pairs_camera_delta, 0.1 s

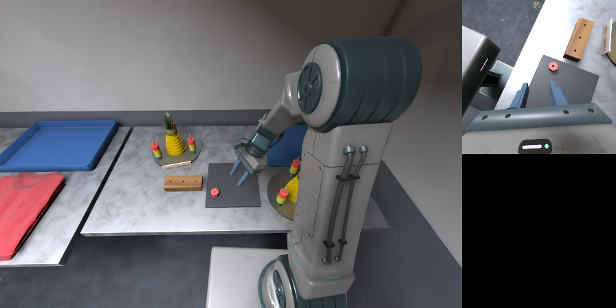R 23 86 677, -44 76 49, -47 -65 59, 43. Base. Camera 715, 0 -67 -75

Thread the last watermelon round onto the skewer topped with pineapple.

position x=-49 y=+14 z=+23 rotation rx=+0.2 ry=-0.2 rz=+0.2 | base forward=+0 left=+0 turn_left=+0.0
